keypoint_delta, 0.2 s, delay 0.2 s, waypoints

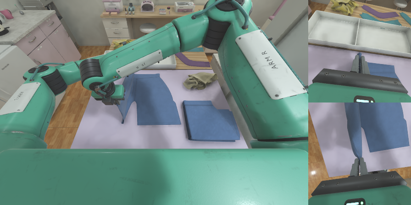R -174 425 284, -1 98 21, 100 1 1, 5. L -169 529 719, 0 71 71, 100 1 -1, 6. Base. Head 0 56. Camera 1491, 0 83 55, 100 0 0

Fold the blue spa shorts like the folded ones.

R527490500507501499498500498 L521492500505500501496500501 B500500500
